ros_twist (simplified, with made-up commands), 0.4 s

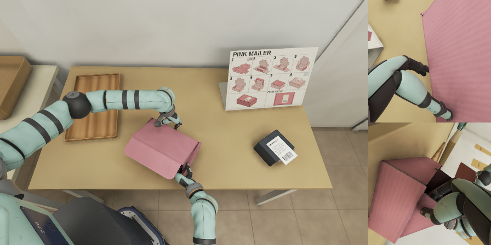R 489 -41 100, 81 45 -37, -49 87 0, 0, tips 13 35 102, 17 45 104, 4 45 104. L 566 139 91, -29 35 -89, -67 59 45, 81, tips 12 8 104, 18 -85 106, 3 -87 105. Base. Camera 273 -190 897, 39 31 -87, 67 -74 4

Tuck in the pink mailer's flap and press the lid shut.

right_twist: {linear: {x: 0.002, y: -0.003, z: 0.005}, angular: {x: 0.00, y: 0.00, z: 0.00}}
right_gripper: {position: 0.001}
right_thumb: {thumb_x: -0.009, thumb_y: -0.041, thumb_z: 0.016}
right_index: {index_x: 0.003, index_y: 0.049, index_z: 0.029}
right_middle: {middle_x: 0.000, middle_y: 0.011, middle_z: 0.004}
left_twist: {linear: {x: -0.005, y: 0.002, z: -0.006}, angular: {x: 0.00, y: 0.00, z: 0.02}}
left_gripper: {position: 0.081}
left_thumb: {thumb_x: 0.000, thumb_y: 0.000, thumb_z: 0.000}
left_index: {index_x: 0.000, index_y: 0.000, index_z: 0.000}
left_middle: {middle_x: 0.000, middle_y: 0.000, middle_z: 0.000}
cmd_vel: {linear: {x: 0.000, y: 0.000}, angular: {z: 0.000}}
